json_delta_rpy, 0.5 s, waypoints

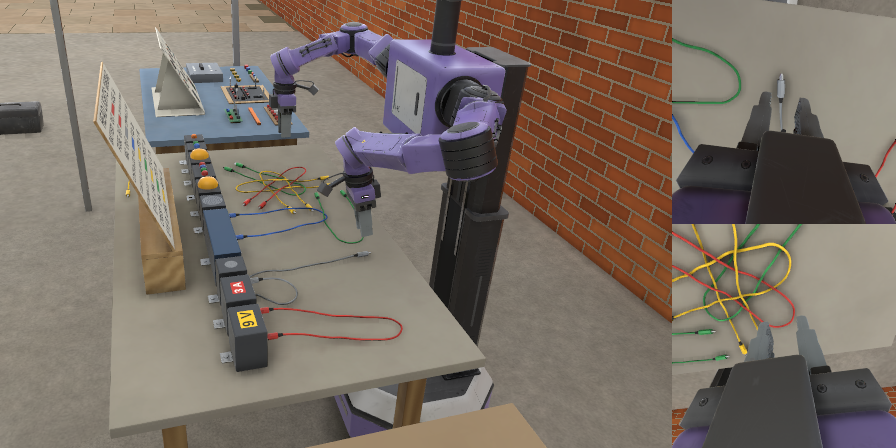R 382 -340 945, 0 0 -100, 3 -100 0, 30. L 295 197 885, -18 1 -98, 6 100 0, 30. Base. Camera 744 1380 1569, -27 -84 -47, -96 28 5

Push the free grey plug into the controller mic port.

{"right": {"position": {"x": 0.1, "y": 0.1, "z": 0.0}}, "left": {"position": {"x": 3.4, "y": -2.1, "z": -69.0}, "rotation": {"roll": -0.3, "pitch": -0.2, "yaw": 7.7}}}
